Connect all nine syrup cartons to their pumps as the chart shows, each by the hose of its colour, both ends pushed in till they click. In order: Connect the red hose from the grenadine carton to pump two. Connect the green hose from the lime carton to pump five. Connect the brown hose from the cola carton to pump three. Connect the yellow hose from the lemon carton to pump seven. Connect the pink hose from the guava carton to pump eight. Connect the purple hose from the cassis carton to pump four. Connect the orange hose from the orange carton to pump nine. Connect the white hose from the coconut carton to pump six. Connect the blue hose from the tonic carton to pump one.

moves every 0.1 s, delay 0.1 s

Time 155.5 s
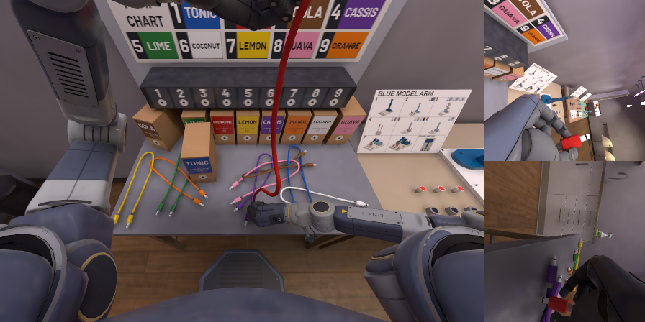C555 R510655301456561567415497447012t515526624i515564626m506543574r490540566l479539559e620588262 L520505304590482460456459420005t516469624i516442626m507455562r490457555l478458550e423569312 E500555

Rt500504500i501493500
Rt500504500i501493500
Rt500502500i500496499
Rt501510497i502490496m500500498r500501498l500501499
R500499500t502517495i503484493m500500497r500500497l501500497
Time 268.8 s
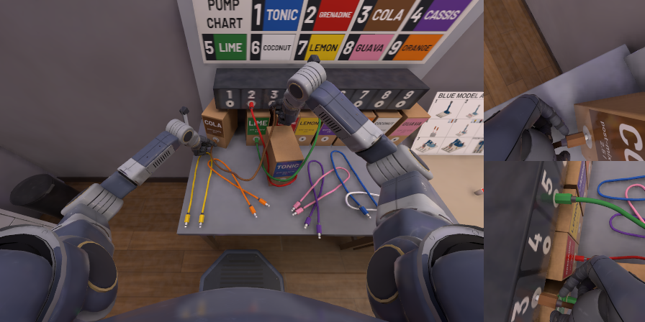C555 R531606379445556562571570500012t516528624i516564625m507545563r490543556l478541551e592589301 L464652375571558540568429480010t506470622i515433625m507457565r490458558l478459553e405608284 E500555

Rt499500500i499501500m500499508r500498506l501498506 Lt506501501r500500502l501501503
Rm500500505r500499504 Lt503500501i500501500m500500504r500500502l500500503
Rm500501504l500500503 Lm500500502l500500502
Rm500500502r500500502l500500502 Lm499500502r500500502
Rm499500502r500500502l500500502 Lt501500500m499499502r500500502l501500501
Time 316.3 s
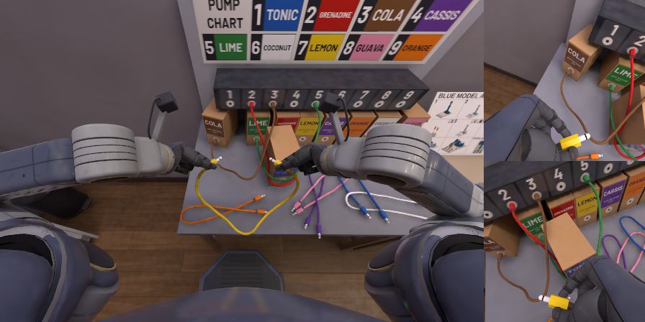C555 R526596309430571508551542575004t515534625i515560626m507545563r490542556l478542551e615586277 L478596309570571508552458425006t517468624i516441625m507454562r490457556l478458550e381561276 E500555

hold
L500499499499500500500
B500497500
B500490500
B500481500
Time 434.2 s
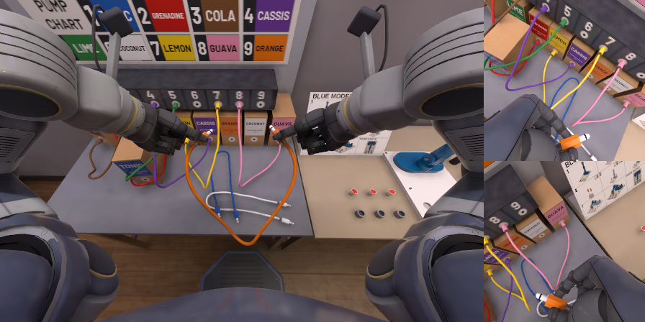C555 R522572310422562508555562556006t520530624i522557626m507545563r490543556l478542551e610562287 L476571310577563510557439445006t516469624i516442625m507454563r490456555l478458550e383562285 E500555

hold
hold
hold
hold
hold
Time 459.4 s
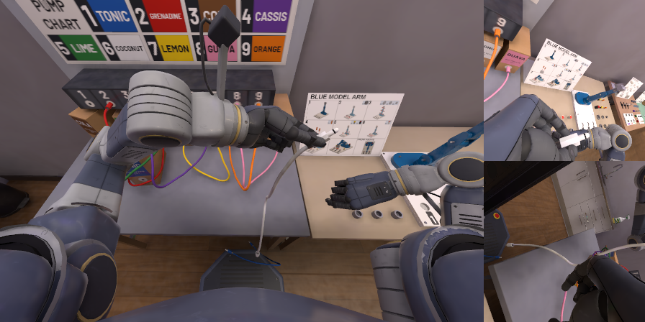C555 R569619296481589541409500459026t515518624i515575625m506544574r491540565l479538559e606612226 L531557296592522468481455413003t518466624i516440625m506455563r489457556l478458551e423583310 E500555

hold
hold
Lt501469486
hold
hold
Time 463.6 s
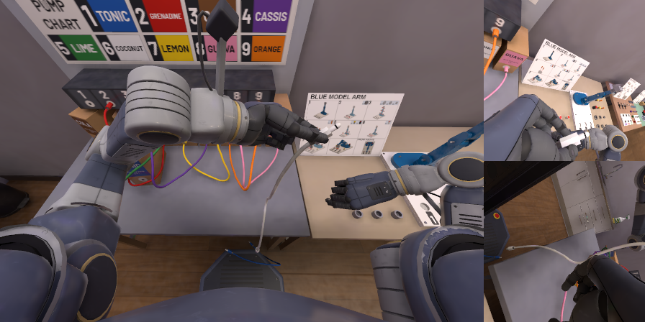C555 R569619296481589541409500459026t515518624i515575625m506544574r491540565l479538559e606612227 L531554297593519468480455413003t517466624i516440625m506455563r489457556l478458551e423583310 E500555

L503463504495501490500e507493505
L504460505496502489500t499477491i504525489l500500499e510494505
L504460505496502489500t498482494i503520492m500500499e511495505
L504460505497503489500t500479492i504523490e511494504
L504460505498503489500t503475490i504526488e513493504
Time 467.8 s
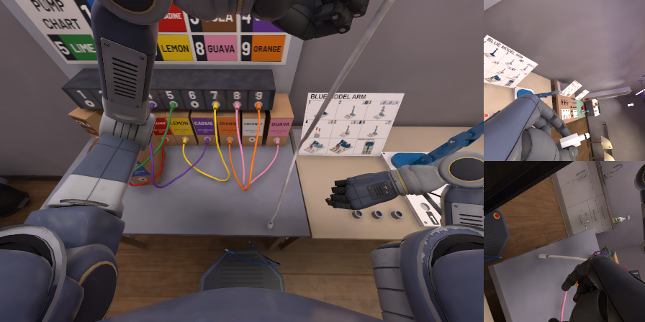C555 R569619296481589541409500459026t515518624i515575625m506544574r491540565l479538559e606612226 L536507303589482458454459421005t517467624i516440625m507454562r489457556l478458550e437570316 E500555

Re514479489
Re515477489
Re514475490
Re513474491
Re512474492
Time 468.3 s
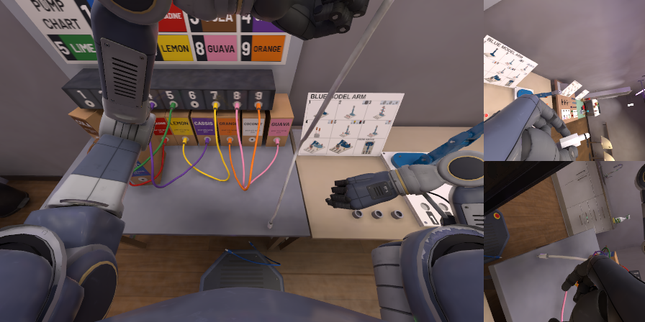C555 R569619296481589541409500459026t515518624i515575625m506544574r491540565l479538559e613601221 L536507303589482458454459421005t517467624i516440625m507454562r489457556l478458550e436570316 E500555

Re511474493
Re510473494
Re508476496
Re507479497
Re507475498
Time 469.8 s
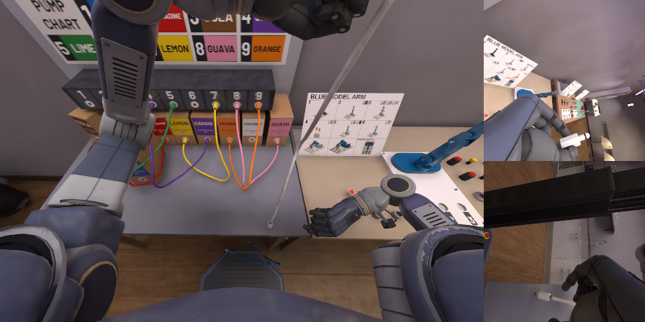C555 R553642285435570529447485417026t515518624i515575625m506544574r491540565l479538559e618592222 L536507303589482458455459421005t517467624i516440625m507454562r489457556l478458550e436570316 E500555

R474521498502492503500
R475516502
R477513503
R483509503
R489506502
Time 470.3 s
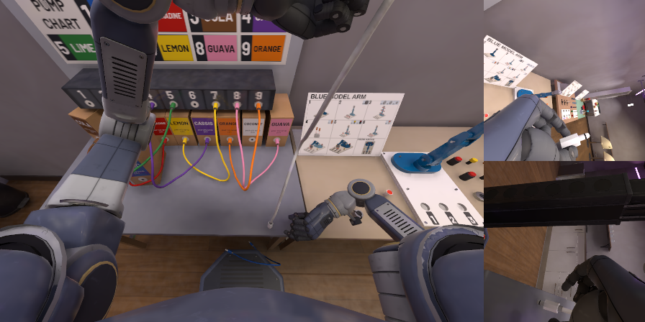C555 R539652285429566523457485411026t515518624i515575625m506544574r491540565l479538559e614603232 L536507303589482458454459421005t517467624i516440625m507454562r489457556l478458550e437569316 E500555

R494502500
hold
hold
R499500499
R492503499t500504500i500496500e500501504
R485507498e498504506
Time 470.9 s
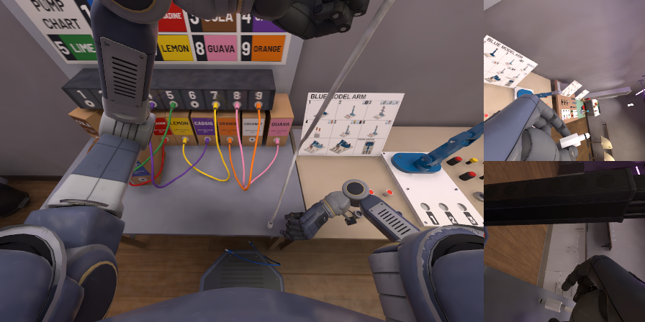C555 R537653285429566523457485411026t515518624i515575625m506544574r491540565l479538559e614604232 L536507303589482458454459421005t517467624i516440625m507454562r489457556l478458550e437569316 E500555

R480508498t500504500i500496500
R479508500t500504500i500496500
R482506503i500496500
R486504504t500504500i500496500
R491502503t500504500i500496500
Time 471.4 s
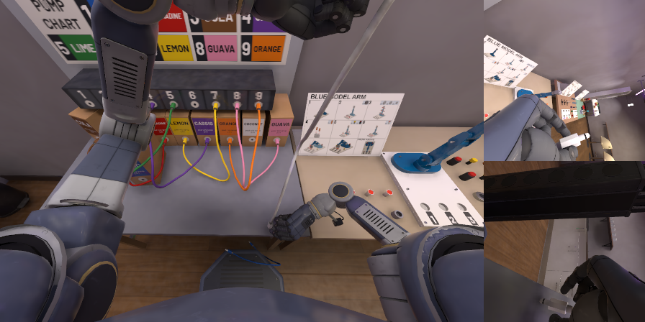C555 R528657285429566523457485411017t515524624i515569625m506544574r491540565l479538559e612608236 L536507303589482458454459421005t517467624i516440625m507454562r489457556l478458550e437570316 E500555

Rt500504500i500496500 Lt503485495i502513495m500501501
Rt500504500i500496500
Rt500504500i500496500
Rt499504500i500496500
Rt499504500i500495500
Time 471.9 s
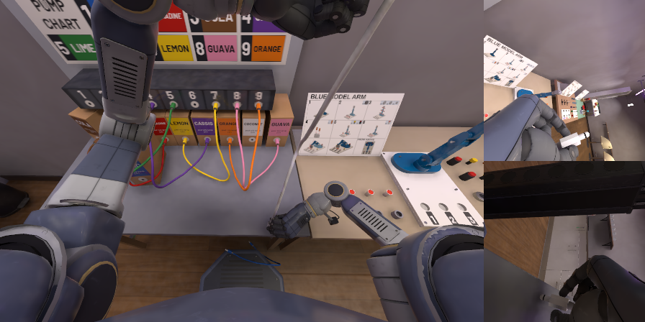C555 R526658286429566523456485411009t516530624i516563625m506544574r491540565l479538559e611609238 L536507303589482458454459421004t518467624i516440625m507455563r489457556l478458550e437570316 E500555

Rt500504500i500497500
R499497499t501505498i501494498l500501500
R499488499t501512496i502487495m500500497r500501498l500501498
R499478499t502518494i503482493r500500497l501500497
R499472500499501498500i503484494m500500497l501500497e508490504
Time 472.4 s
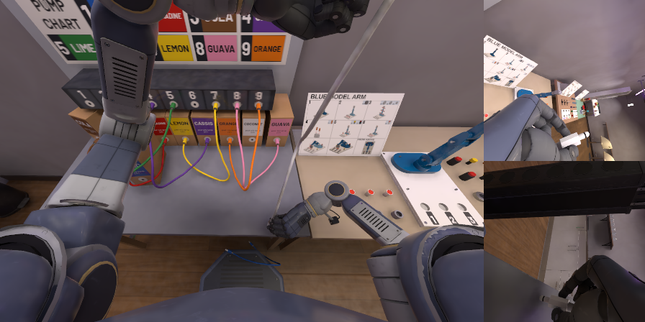C555 R526656286429566523457485411005t515532624i516560625m506544573r491540565l479539559e611608237 L536507303589482458454459421004t518467624i516440625m507455563r489457556l478458550e437570316 E500555

R498470502498503495500t502518494i503484494m500500497r499500497l501500497e510487509 L498500498
R496472506494507485500i503483494m500500497r499500497 L496502499500499501500
R493476510490511475500m500500497r500500497l500500498 L492508499500497503500
R491477513486514471500 L482520500499494506500
R490478515483515471500m500500497r500501497l500501498e500467574 L472532501498492510500
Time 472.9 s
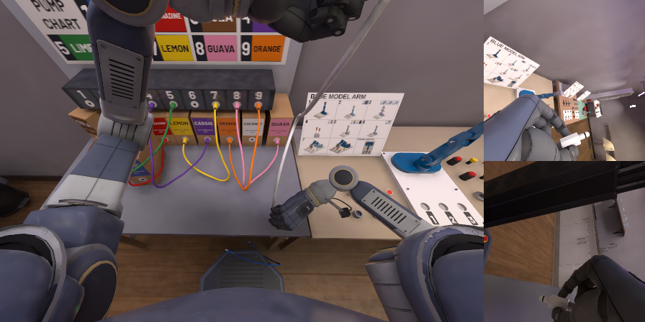C555 R525640290454586522442489419004t515533624i516560625m507544568r490540560l479539554e617596256 L534510303591484461458457420004t518467624i516440625m507455563r489457556l478458550e432570315 E500555

R490479516481514472500e489463578 L468538501498491512500t501484495i502516495l501500501
R490480516480514473500m500500497l500501498e479464572 L467539500498490513500t501480493i503519493
R491480516478515475500e473469561 L468539499499490514500t502477491i504522491
R492481515478517479500m500501498r500501499l500501499e475474545 L469539500499491514500t503474490i505525489
R494483512484523485500e487481522 L470539500499491513500t503472488i504529486
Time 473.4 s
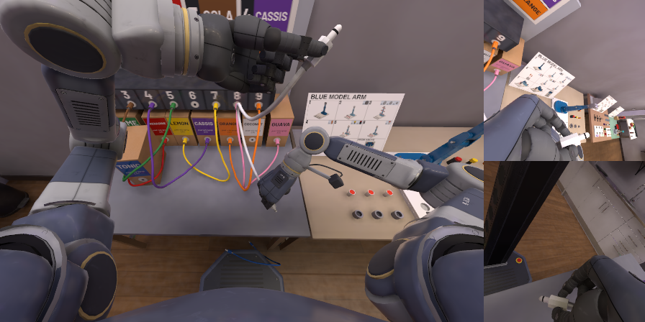C555 R523630298505599491420498441004t515533624i516560625m507544564r490541557l478541552e607578291 L517532305598505479485448416004t517466624i518439625m507455563r489457556l478458551e416575309 E500555

R496485508491530490500e504485500 L470538500499492514500t504469486i505531484
R498487504495535493500t502518494i502482493m500500499r499501499e513487488 L471538500499492514500
R499487504496536494500e515485485 L471538500499492514500
R499486504495536494500e514484485 L470539501499492514500
R498486505494536495500e513483485 L470539502499493514500
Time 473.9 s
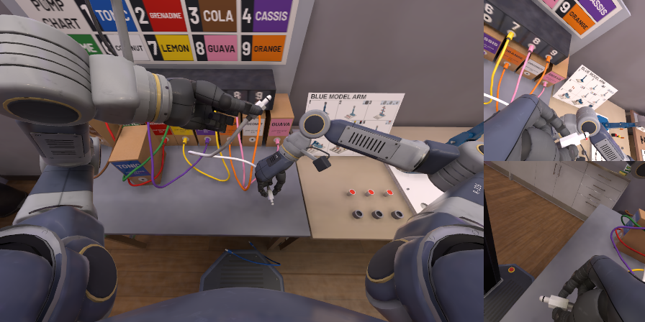C555 R521622302509595471401506489004t515533624i516560625m507545563r490542556l478541551e611571288 L502552306596527493509445417003t517466624i516440625m507455563r489457556l478458551e404579301 E500555

R498487505494536496500e512478485 L470539502499493515500
R499487504494536497500 L470538501499494515500e478509476
R499487503493536497500 L471538501499495515500e472503470
R499486503492536498500 L471539501499495514500e476502467
R500487503492536500500 L470539502498495515500e482508472
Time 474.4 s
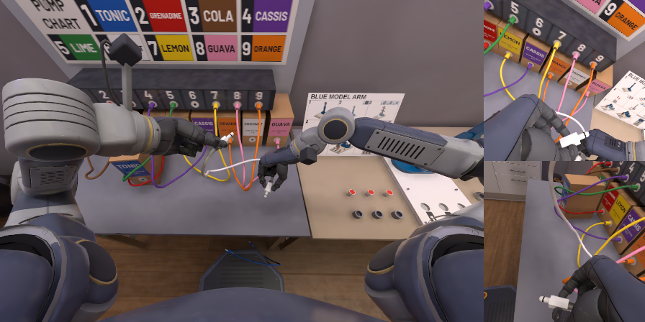C555 R519614304490590458421518558004t514533624i516560625m507545563r490542556l478541551e617555279 L484577308584554504536450421003t518466624i516440625m507455563r489457556l478458551e389586283 E500555

R500487503493536501500e505482486 L471538502498495514500e487510473
R500487503492536501500e504491489 L476533502498496513500e483499474
R500487503492536502500e503497492 L481526501499497510500e485493477
R500487502493536503500e503503494 L489514500500499506500
R499486502494535504500e500500498 L496504499t502469486
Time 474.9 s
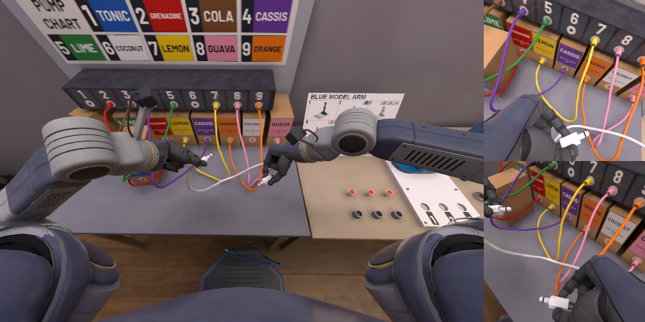C555 R518608306463584461467527591004t514533624i516560625m507545563r490542556l478541551e620550273 L471595310571570507550457425003t518466624i516440625m507455563r489457556l478458551e383587272 E500555

R499487502494535505500e500502502 Lt501472488i505528487
R499487501494536506500e498503507 Lt500480493i504521492m500499499l500500499
R499487500495535506500e494504514 Lt500487496i503515495r500500499
R499487500496534506500e489502521
R498489500497530506500e487501524
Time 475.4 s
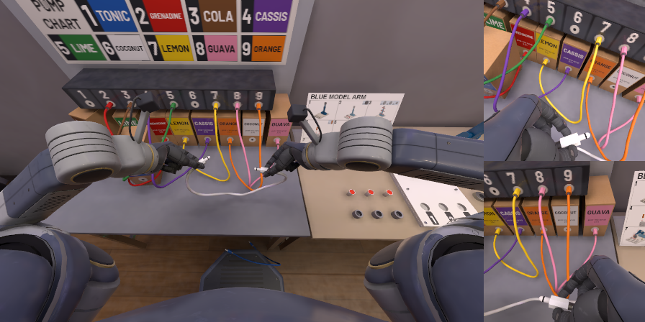C555 R517600309437576487526537589004t514533624i516560625m507545563r490542556l478541551e619551275 L470596310570571508551458425004t517467624i517440625m507454562r489457555l478458550e382587270 E500555

R498491500498524505500e488504524 Lm500501501l501500501
R499495500499514503500e491508517
Re496505507
hold
hold
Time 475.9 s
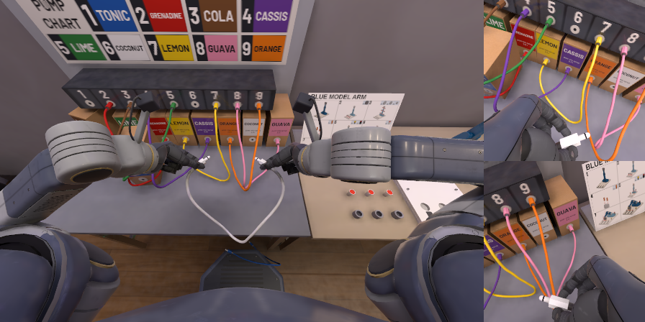C555 R516596310431571509553542574004t514533624i516560625m507545563r490542556l478541551e614553284 L470596310570571508551458425004t516467624i517440625m507455563r490457555l478458551e382587271 E500555

hold
Lt502485495i501514495
R500500498 L500500499
L501500499
hold
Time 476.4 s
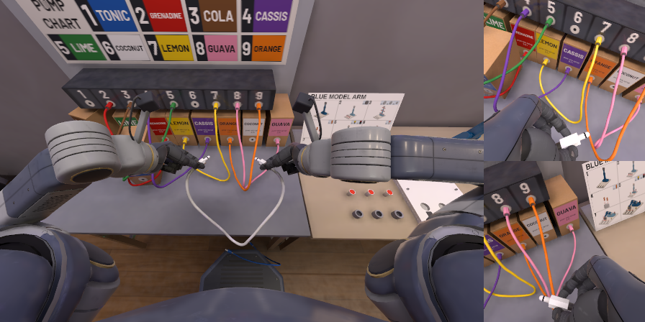C555 R516596310431571509553542574004t514533624i516560625m507545563r490542556l478541551e614553284 L470596310570571508551458425004t517467624i516440625m507455563r490457555l478458551e382587271 E500555

hold
hold
hold
hold
hold
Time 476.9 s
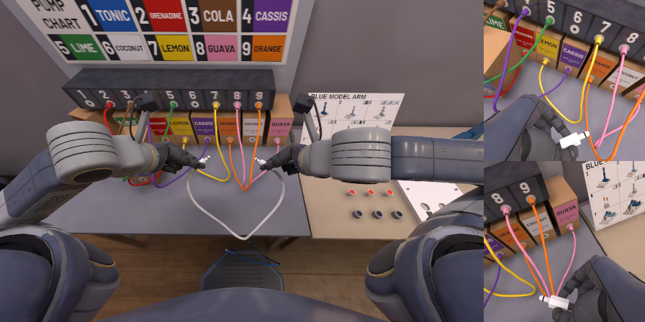C555 R516596310431571509553542574004t514533624i516560625m507545563r490542556l478541551e614553284 L470596310570571508551458425004t517467624i516440625m507455563r490457555l478458551e383587271 E500555

hold
hold
hold
hold
hold
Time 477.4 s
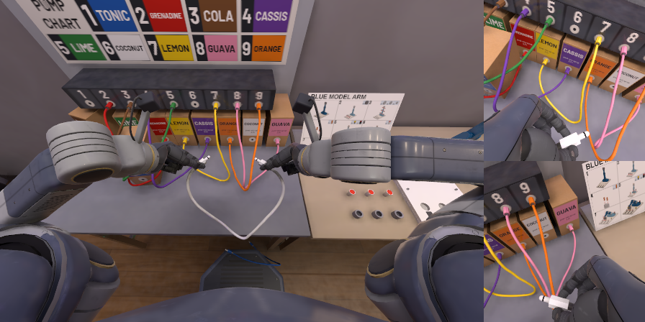C555 R516596310431571509553542574004t514533624i516560625m507545563r490542556l478541551e614553284 L470596310570571508551458425004t517467624i516440625m507455563r490457555l478458551e383587271 E500555

hold
hold
hold
R503493503498502501500 L498494503499498500500
R506485508496504503500 L496487508498496499500
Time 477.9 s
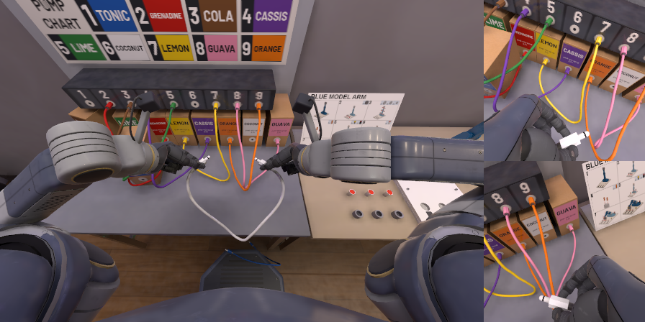C555 R516596310430571509553543574004t514533624i516560625m507545563r490542556l478541551e614553284 L470596310570571508551458425004t517467624i516440625m507455563r490457555l478458551e383586272 E500555

R509475515495507505500 L492478515497494498500
R513467522493510506500e505495490 L489470521496492497500e495471507
R514464526491511508500e504493492 L487466525495490496500e493460505
R514467527492512509500e501505500 L486466527495489495500t501482494i503518493r500500501e497468506
R514481531493513509500e498518508 L487473530496489495500t501479492i504521491e501481509
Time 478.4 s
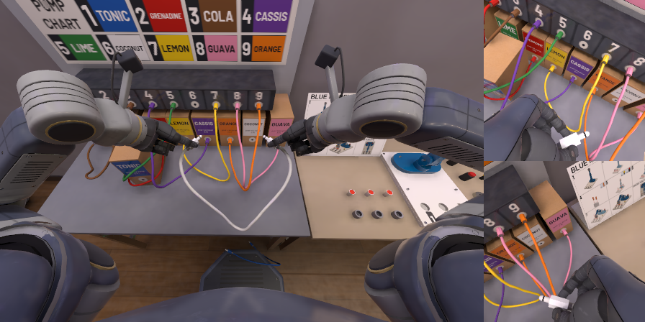C555 R521582320425565511558556560004t514533624i516560625m507545563r490542556l478541551e617552280 L465584320571569512558451435004t517467624i516440625m507455563r490457555l478458551e381574275 E500555

R513496536493513509500 L487482535496488495500t501476490i504524489e504488510
R512510539493513509500 L486492541495486494500t502472488i504527487
R510519537494513508500 L487502544496484494500t503470486i502529485
R505528528496512507500 L488513542497483494500t504469485i504531484
R500536518497511506500 L490521538498483495500i506530485e505510507
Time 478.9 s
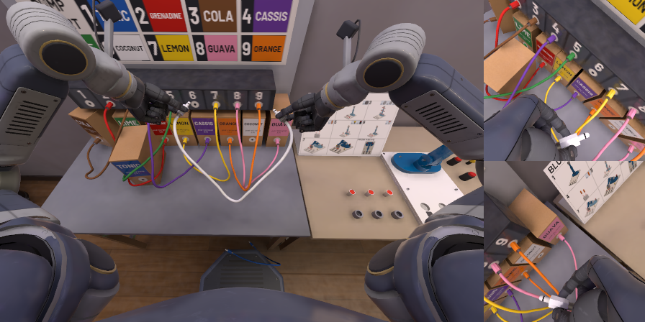C555 R528581340419555522559572536004t514533624i516560625m507545563r490542556l478541551e616561283 L458576341574563524566439456003t516466624i516440625m507455563r490457556l478458551e383568280 E500555

R497543510498510504500 L492531532500482495500t504469486e506517505
R495546507499510503500 L494539527501480496500e509529505
R493548505499510504500 L495544525501480496500e510530504
R493548505499509504500 L496544525501481496500e510525504
R494548505499509503500 L497538525501484497500e511520506
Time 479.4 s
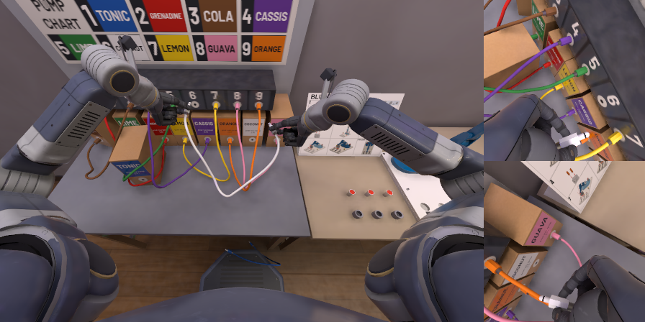C555 R526605348420548535557579522004t514533624i516560625m507545563r490542556l478541551e614576283 L453593360567556548571432481003t517466624i516440625m507455563r490457556l478458551e387580283 E500555

R493547505499509503500 L499529525501488498500e512514509
R490546508499510503500e484536501 L499518524501492499500e511506511
R488544512498510502500e474549501 L500509521
R484542517497510501500e464553503 L500503514
R481540521497510500500e457549505 L500501507t503476490i504524489r500500499
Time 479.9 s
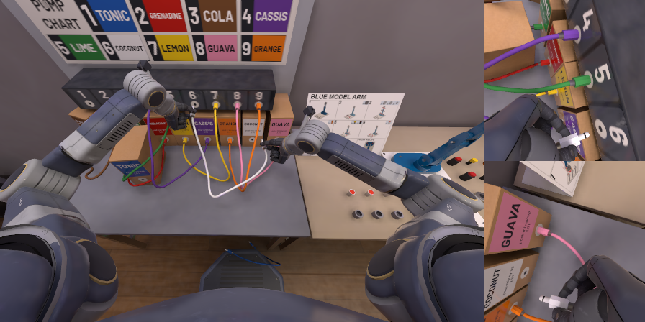C555 R521631353424545548555583510004t514533624i516560625m507545563r490542556l478541551e606596282 L452607375559554561571429494003t517466624i516440625m507455563r490457556l478458551e393585288 E500555

R482536523497508500500e456541504 Lt502484495i503516494m500499499l500500499
R486532523498507499500e458532502 Lt501486496i501514495
R492525523499504499500e466523501 Lt502486496
R498518521e474514502 Lt502485495
R501511516500501500500e485506503
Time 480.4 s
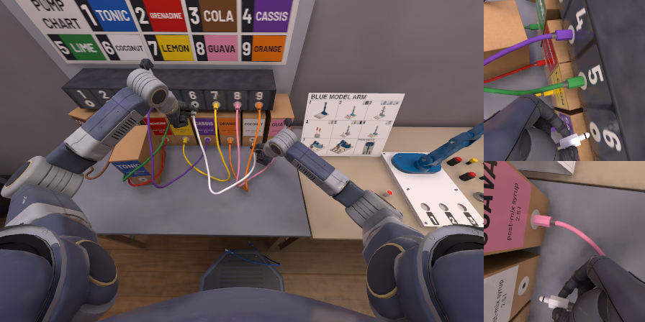C555 R513651367431548555556583498004t514533624i516560625m507545563r490542556l478541551e583617283 L452608377558553561571430494005t517467625i516440625m507454562r490457555l478458550e394585289 E500555

R501507510
R501502505
hold
hold
hold
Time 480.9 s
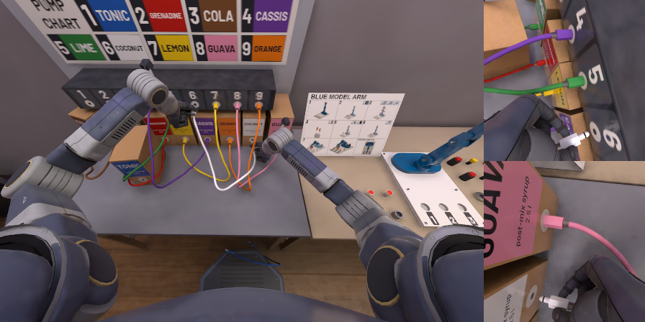C555 R513654371432548555556583498004t514533624i516560625m507545563r490542556l478541551e581618284 L452608377558554561571430494005t517467624i516440625m507454562r490457555l478458550e394585289 E500555

L500499499
hold
hold
hold
R499499502502504500500 L500499502496504500500
R498499505504508500500e490506499 L499499505492508500500
